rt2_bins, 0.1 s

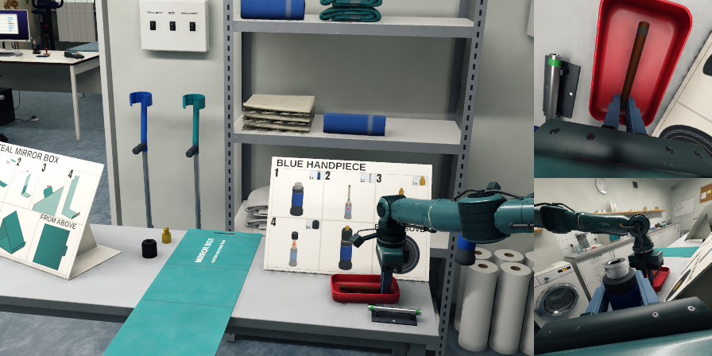R 433 -83 148, 43 90 0, 90 -43 0, 42. L 576 49 17, 2 1 -100, 43 -90 0, 12. Base. Camera 207 1359 745, 44 -84 -32, -88 -47 1

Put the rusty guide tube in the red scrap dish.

0 128 128 128 128 128 128 182 128 128 128 128 128 128 255 128 128 128
